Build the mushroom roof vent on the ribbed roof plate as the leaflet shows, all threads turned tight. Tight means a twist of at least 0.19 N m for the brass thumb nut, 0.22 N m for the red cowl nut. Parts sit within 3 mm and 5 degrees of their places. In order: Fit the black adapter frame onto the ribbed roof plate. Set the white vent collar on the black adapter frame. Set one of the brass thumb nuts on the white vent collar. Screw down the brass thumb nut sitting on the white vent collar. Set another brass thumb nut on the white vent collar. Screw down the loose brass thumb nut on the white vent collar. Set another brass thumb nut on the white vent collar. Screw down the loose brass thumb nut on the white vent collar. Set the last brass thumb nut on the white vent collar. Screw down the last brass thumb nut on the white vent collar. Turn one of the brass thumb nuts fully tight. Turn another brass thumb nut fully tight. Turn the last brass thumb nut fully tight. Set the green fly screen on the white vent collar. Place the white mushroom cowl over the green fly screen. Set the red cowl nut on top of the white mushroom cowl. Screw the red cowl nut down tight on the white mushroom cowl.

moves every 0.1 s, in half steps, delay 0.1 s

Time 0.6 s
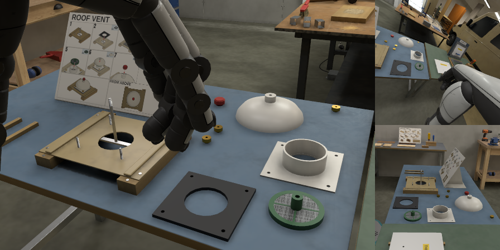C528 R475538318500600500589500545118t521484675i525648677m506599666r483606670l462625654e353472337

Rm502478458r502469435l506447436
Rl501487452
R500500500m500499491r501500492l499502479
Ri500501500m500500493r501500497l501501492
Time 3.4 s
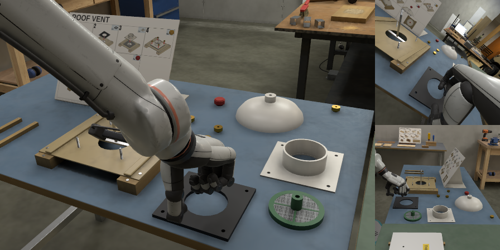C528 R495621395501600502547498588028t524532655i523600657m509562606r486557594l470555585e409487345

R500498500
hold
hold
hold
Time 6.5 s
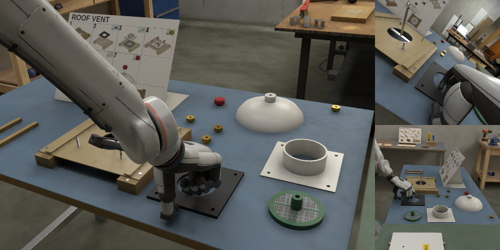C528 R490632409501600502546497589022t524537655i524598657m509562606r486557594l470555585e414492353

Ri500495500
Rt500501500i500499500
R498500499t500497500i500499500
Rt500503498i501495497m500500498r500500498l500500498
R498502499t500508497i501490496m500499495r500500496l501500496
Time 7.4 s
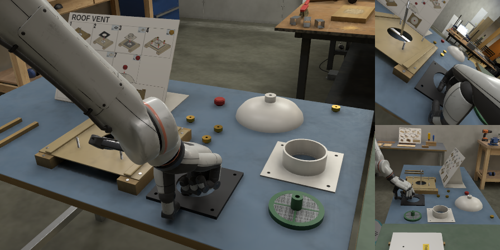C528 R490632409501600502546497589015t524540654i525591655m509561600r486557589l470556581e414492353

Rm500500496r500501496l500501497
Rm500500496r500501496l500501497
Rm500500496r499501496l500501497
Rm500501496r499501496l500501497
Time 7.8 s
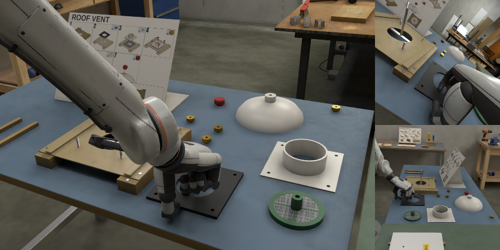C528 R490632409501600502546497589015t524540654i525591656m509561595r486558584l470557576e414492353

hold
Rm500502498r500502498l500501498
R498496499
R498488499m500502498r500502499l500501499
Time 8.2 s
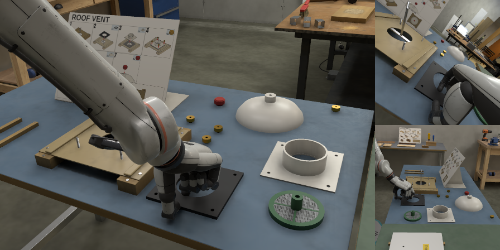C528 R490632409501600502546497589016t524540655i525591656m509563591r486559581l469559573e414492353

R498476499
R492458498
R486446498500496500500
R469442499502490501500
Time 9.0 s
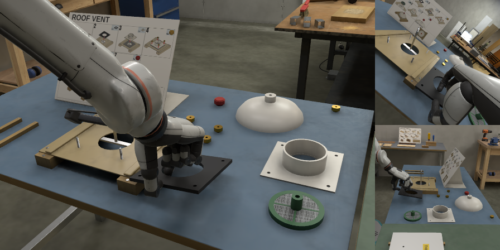C528 R480617409502600503536497593017t526540654i524592658m509565589r486560580l469560572e401483349

R416470503501476502500t500512496i502489495
R418472502501476502500t501506499i501495499
R421474500501476502500t499492505i498505506m500497517r500496515l501496513
R448482500t499495505i499502506
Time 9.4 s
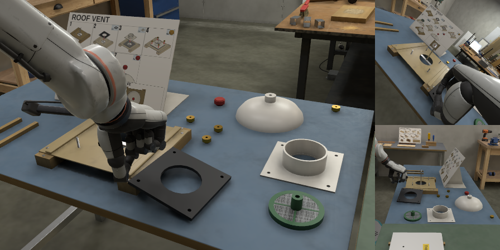C528 R463610409502600504520496598000t525555650i527576651m509564589r485561579l469560572e390477346

R482494499499494504500t499500503m500499513
Rt500506501i501496501
Rt500506500i501495500l501500500
R500498500t500505500i500495499
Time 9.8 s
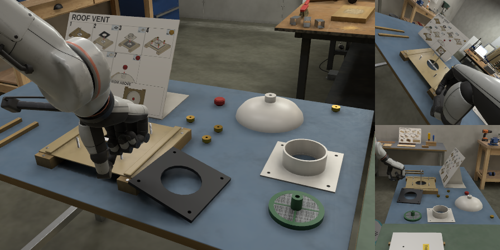C528 R456608409501600504513496599000t525553654i526579657m509561605r486557594l469556585e386476345

Rt500504500i500497500
Rt500504500i500498500
R499500498t500499502i499507504m500501503
Rt497474518i497529509m498510522r500501507l500499504
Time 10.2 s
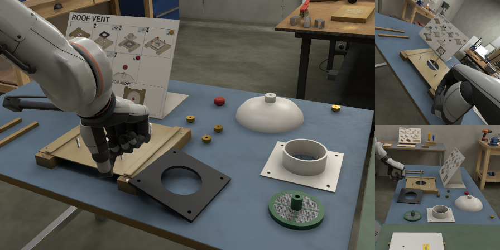C528 R456608409500600504513496599000t525557655i527576658m509562605r486557594l470556585e386476345

Rt497433520i498575505m496550551r497523547l500503530
Rt496405498i501586493m496599545r494577564l494541561
Rt498421479i502566484m499607516r495615540l485599545
Rt499456475i505530487m500572491r500604499l484617497
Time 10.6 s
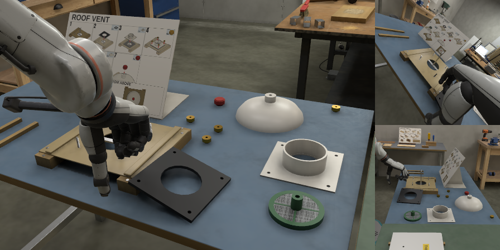C528 R456608409500600504513496599115t521493676i524647665m505611658r482581644l469561621e386476345

Rt501485486i504516490l493575475
Rt501495495i503510494m500509496l501527479
Rt501499499i501504499m500502501r500502500l503503497
R506482500500502500500t500507504i501494507m500494507r500493508l504494507
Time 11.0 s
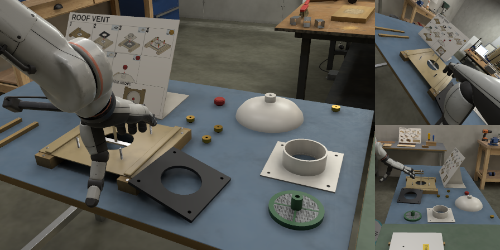C528 R456608409500600504513496599136t521448650i529682649m505684649r482685644l455675622e386476345

R516460502499504502500t500510509i500487512m500488512r500489512l503489512
R541464508500512506500t500512510i500487512m500487512r500488512l503490510
R569492513501522511500t500511509i500488511m500488511r500488511l501496504
R585518516502528515500t500510506i500496504m500495504r500494505l500498502
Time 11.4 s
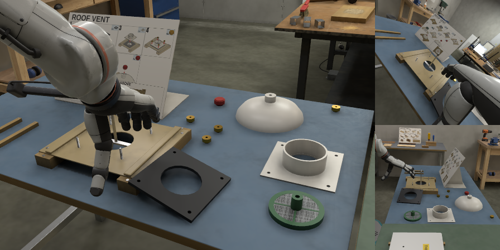C528 R460602410498600504517497598136t521458659i530672660m505674660r482675655l460665632e386476345

R587528514504530516500t500506504i500498501m500498501r500495503
R587530514504532514500t500499500i500498501m500499500r500498501
R585532514505532512500t500493497m500497503
R577534514506530510500t500497498
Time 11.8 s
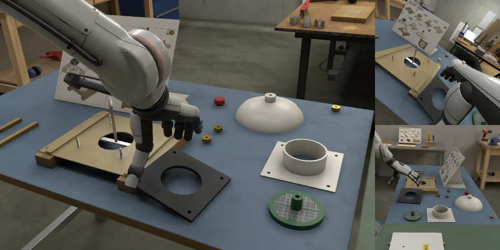C528 R479607414487599507539499592136t522467665i530667665m506668665r482667661l460663634e402483349

R570536511506528508500t500501500
R548534507505520504500t500504501
R526534503504512501500t500502501i500499501m500499500
R508522500502506499500t500509504i500495503m500497501
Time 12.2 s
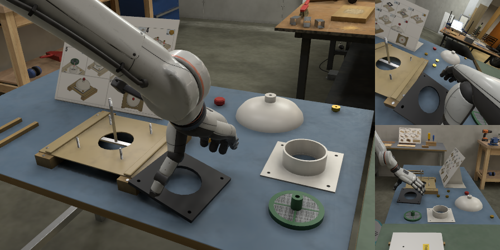C528 R493615418480597513555501583136t522465664i530665666m506665668r482666662l460663634e413492352

R501508498t500501501i500501500m500501499
Ri500502499
Rm500502499
R498500499t500499499
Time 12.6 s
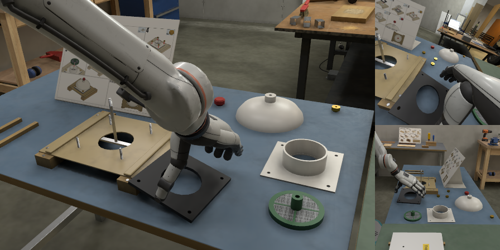C528 R494618418481597514558500582136t522468665i530665666m506666667r482666662l460663634e415493353

R501512498
R501530496
R501538496
R501534498
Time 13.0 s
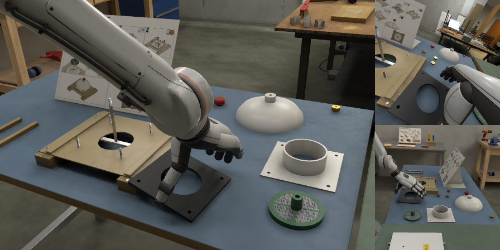C528 R494621418481597514557500582136t522468665i530665666m506666667r482666662l460663634e417495353

R498520499
R498508499
hold
Rt500501501i500499501m500499501l500498502
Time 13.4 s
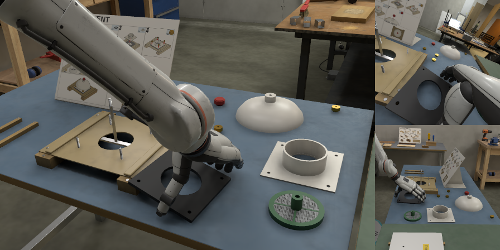C528 R495627418481597514558500582136t522468665i530665666m506666667r482666662l460663634e419497354

Rt500506504i500493505m500494505r500494505l500492506
Rt500512507i500487508m500488508r500489508l500487509
Rt500511507i500487508m500488508r500488508l500488508
Ri500494504m500487506r500487506l500493505
Rt500499498i500498500m500500499r500499500l500499501
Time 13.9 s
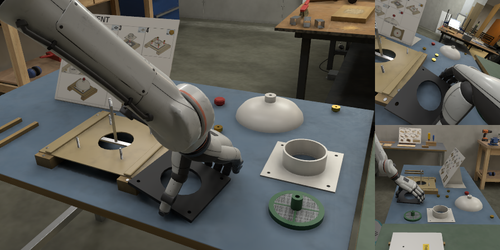C528 R495626418481597514558499582136t521475670i530657673m506657674r482657669l460651643e419497354

Rt500507500i500496500m500501498r500499500
Rt499515503i500494501m500500498
Rr500499500
Rt499513504i500489504m500494502r500497501l501498501
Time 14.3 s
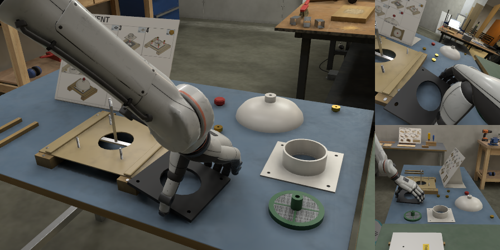C528 R495627418481597514558499582136t522476669i530657672m506657673r482657669l460649644e419497354

Ri500487505m500492502
Rt498510502i500486505m500491502
hold
hold
R495476503
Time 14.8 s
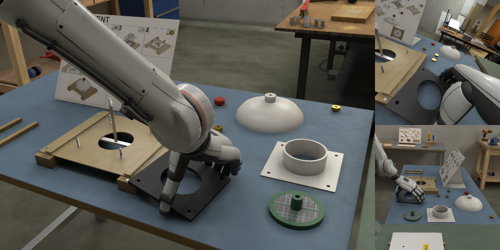C528 R495626418481597514557499582136t522478671i530658672m506658674r482658669l460648645e419497354

R490444507
R479416517
R465406528
R457406535t497510502r501495501
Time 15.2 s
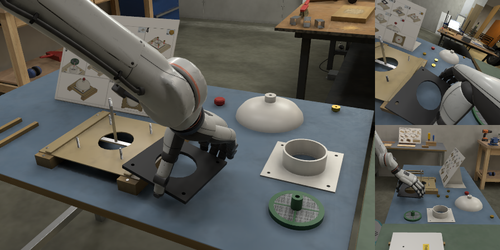C528 R492614420481597514558499582136t522478671i530658672m505658674r482658669l460647645e413492353

R451408540
R448414543
R445418547t497511502m501493502r501497501
R447438541500510500500
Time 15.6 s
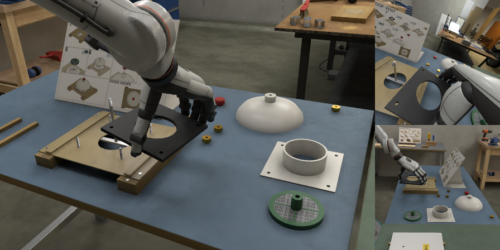C528 R481596429482597514558499582136t522477671i530657672m505657674r483657669l460647645e399483352

R458462532499524498500
R464480525499532498500
R466490524499532498500
R469494520498530499500
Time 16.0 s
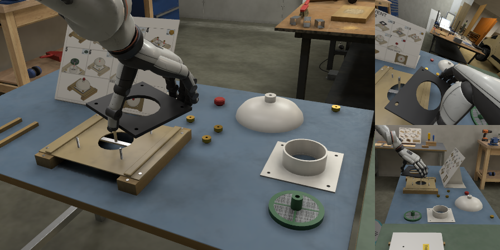C528 R472589436486598516572499570136t522478671i530657672m506658674r483658669l460647645e387477351

R474494518498524499500
R479496515499520498500
R482498513499520498500
R480496513498520499500t497510501r500495501
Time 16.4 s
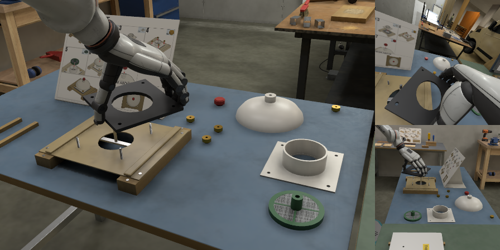C528 R467588440491598517583499555136t522478671i530657672m506658674r483658669l460647645e380475350

R480496513498518499500
R482496513498518499500
R482496513498518499500
R479498515498520499500t498510502r500497501
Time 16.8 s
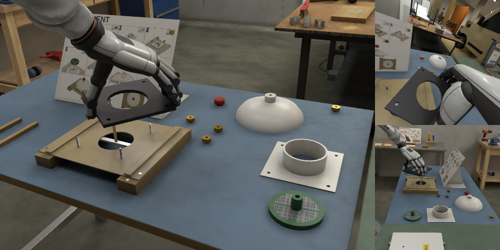C528 R463588443493598517590499543136t521478670i530657672m506658674r483658668l460647645e377475351

R476498518496524499500
R474498520496526499500
R471496523497530497500
R468496524497534497500
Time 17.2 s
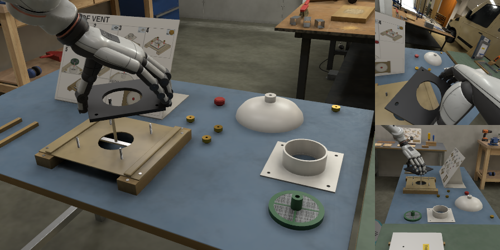C528 R458588447497599515597499525136t521478671i530657672m506658674r483658668l460647645e375475353

R465498528496536499500
R465502528496536501500
R465508528496536501500
R468516524496536501500
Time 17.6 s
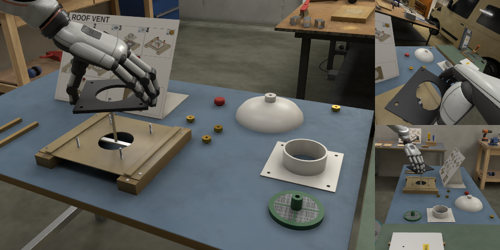C528 R452588453502599513600498498136t521478671i530657672m506658674r483658668l460647645e374476360

R471526521496538501500
R479532517495536503500m500493501r500496502
R485538510495536503500
R493542504497536503500
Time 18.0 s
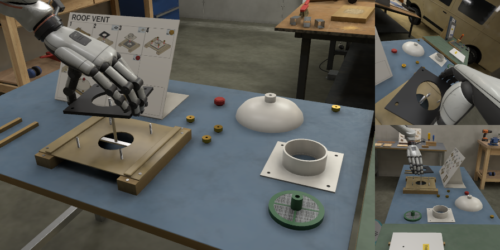C528 R446594458505600508595498470136t521478671i530657672m506658674r483658668l460647645e376481372

R496552501498526501500r500494502
R498562499498514501500
R499560498499506502500
R499546498
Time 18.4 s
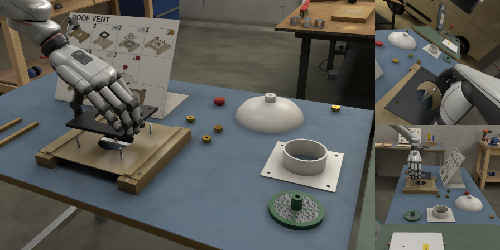C528 R445607459505600505589498454136t521477671i530657672m506658674r483657669l460647645e379489383

R499522496
R499506498
R499496498
hold
hold
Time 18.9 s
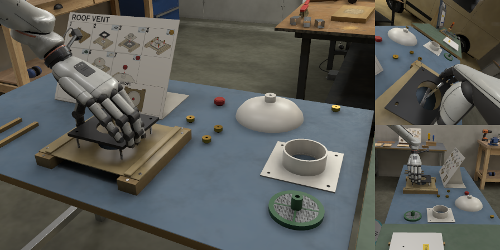C528 R445612458505600505589498454136t521477671i530657672m506658674r483657669l460647645e380491386

hold
hold
R501496496
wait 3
R497498497501502498500
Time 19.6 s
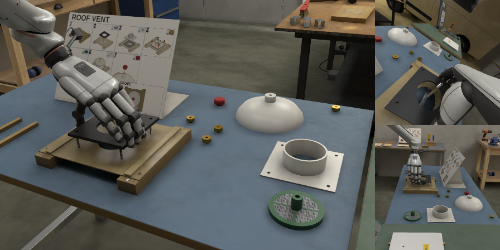C528 R446612458504600505589498454136t521477671i530657672m506658674r483657669l460647645e380491386

R494500498503502497500t499509502i499487504r500494502
R494502500
R496502499
R498504499
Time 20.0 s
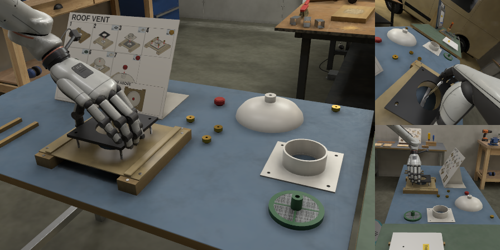C528 R445612459506600506588498453136t522477671i530657672m506657674r482657669l460647645e379491386

R499506498
R499506498
R501508498500502500500
R501508498
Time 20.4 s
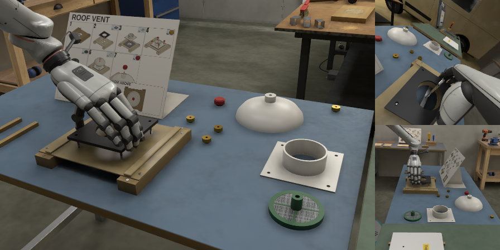C528 R445614459506600506588498453136t522477671i530657672m506657674r482657669l460647645e380491387

R501508498498500501500
R501508498495500503500
R500508500495500503500t497510502i500488504
R498506499495500503500
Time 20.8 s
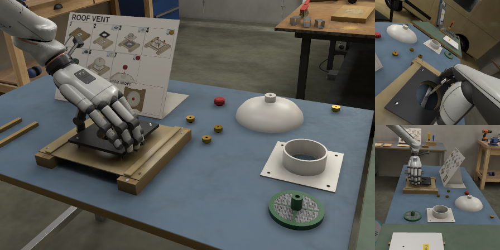C528 R445617459504600503588498453136t522477671i530657672m506657674r482657669l460647645e381493389

R498506499
R501508498498500501500
R501508498
R499506498
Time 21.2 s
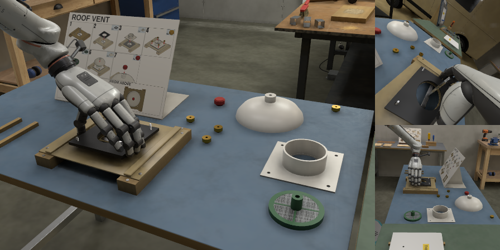C528 R445619459503600500588498453136t522477671i530657672m506657674r482657669l460647645e381495391

hold
hold
R501498498500500500500t497508502i500490504m500495501l500500501
Rt499503501i500496502m500498501r500498501
Rt500500499i500500499m500501500r500501500
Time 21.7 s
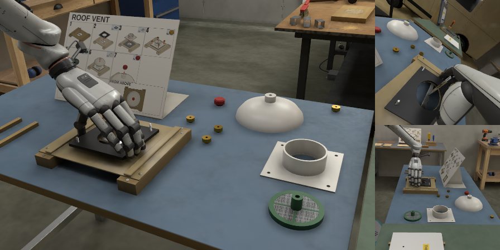C528 R445620459503600501588498453136t522477671i530657673m506657674r482657669l460648645e382496391

R499498498t500499499i500501499m500501499r500501499l499504497
Rt500498498i500502498m500502498r500502498l499505497
Rt500498499i500502499m500502498r500502498l500505497
Rt499497498i500504497m500504497r500504497l499508495
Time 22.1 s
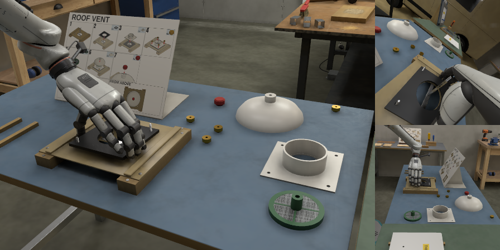C528 R445620459503600500588498453136t522474669i530659671m506659672r482659668l460649645e382496392

Rm500504497r500505496l500509494
Rt499498499r500504497
Rt500499499m500501499l500505496
Rt501499499i500501499l500503497
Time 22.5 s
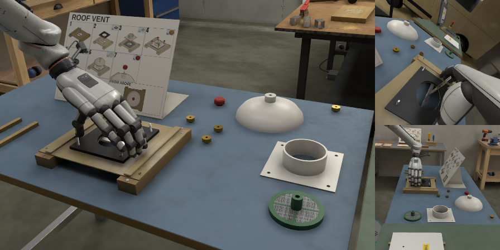C528 R445620459503600500588498453136t521472667i530662668m506663669r482664664l460657639e382496392

R499476498t500497498i500503498m500502498r500502498l500504496
R499448498
R499422498t500498499
R501408498l500500501
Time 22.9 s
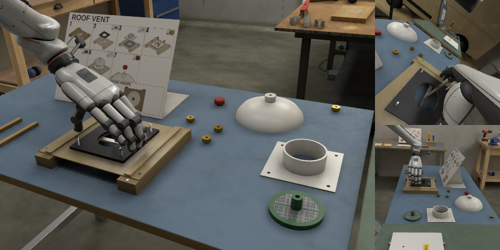C528 R445615459503600501588498453136t521469666i530665667m506665668r482665662l460662634e381494389

R501408498
R499418496l500501500
R499436496
R501452498
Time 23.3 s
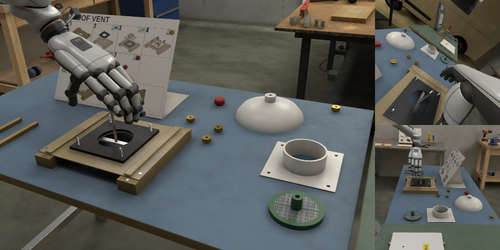C528 R445596459503600501588498453136t521468665i530666666m506665667r482666662l460662635e378488382

R501474498
R499490498l500501499
hold
hold
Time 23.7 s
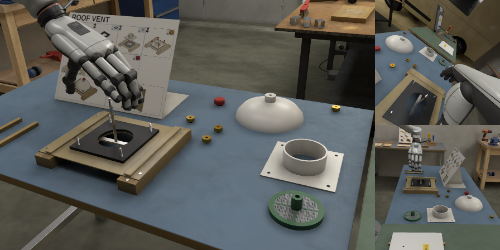C528 R445590459503600500588498453136t521468665i530666666m506665667r482666662l460661636e378487380

hold
B503498504
B511494512
B521488522
B530483532
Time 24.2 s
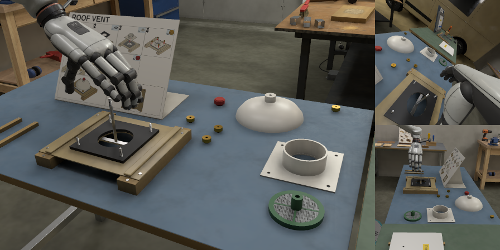C528 R444590461503600501589498455136t521468665i530666666m506665667r482666662l461661636e381486381

B538479540
B545475548
B551472554
B555470559
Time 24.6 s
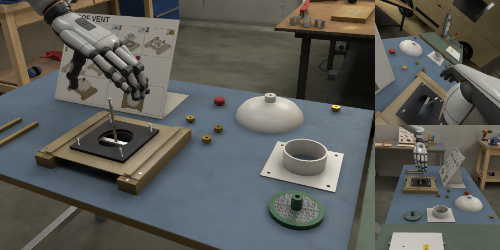C528 R447590470503600501593498465136t521468665i530666666m506665667r482666662l461661636e390486384

B558470562
B560469564
B560469564
B559469563
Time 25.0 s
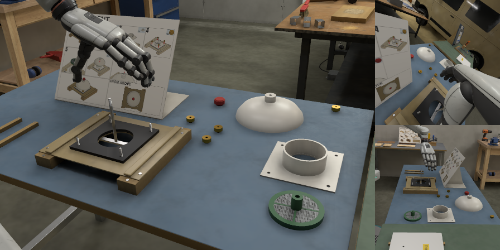C528 R447590487503600501598498482136t521468665i530666666m506665667r482666662l461661636e407487392

B554471558
B550473554
B544476547
B537480540
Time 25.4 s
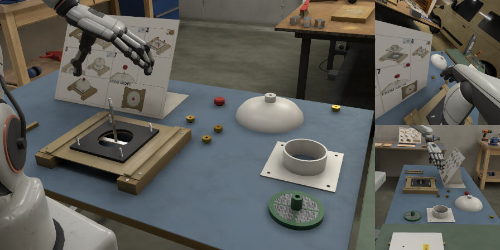C528 R444590503502600502600498500136t521468665i530666666m506665667r482666662l461661636e422487402

B529484532
B519489521
B510494512
hold
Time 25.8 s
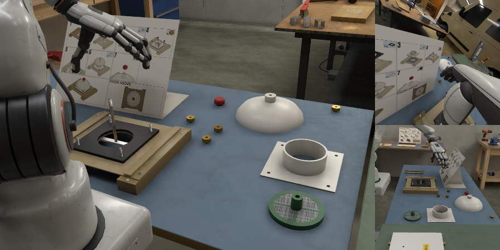C528 R441590511502600502599498510136t521468665i530666666m506665667r482666662l461661636e429487409

hold
hold
hold
R528502481t500502502i500496503m500498502r500498502l499496503
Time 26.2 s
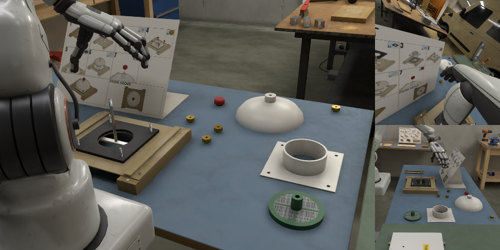C528 R440590511502600502599498511136t521468665i530666666m506665667r482666662l461661636e429487409

R557506462500502500500t500508506i500490507m500492506r500493506l500490507
R579508448499504502500t500512507i500486508m500488508r500489508l500488508
R587508444499504502500t500511506i500486508m500488508r500487508l500490506
R589510442500504500500t500507504i500487505m500488505r500487505l499492505
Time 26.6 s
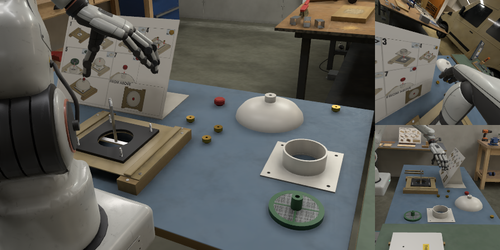C528 R451592505501600502600498510136t521475671i530656673m506658673r482660667l462647645e433483404

R589510442501504498500t500508504i500489503m500487502r500487503l499495503
R587510444499504498500t500511503i500491501m500488500r500489501
R589510442499506498500t500512502i500494500m500495500r500495500
R591510443i500495500m500495500r500496500
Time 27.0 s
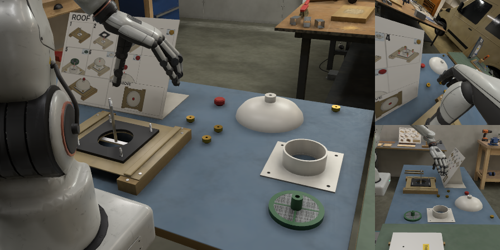C528 R470594494501600502600499507133t521487676i530641678m506642678r482643673l461638651e440479396

R591510443500504500500t500505500r500496500
R589512442500504500500m500498500
R589512444499504498500t500508501i500496500m500497500
R589510444499504498500t500501500i500501500m500499500
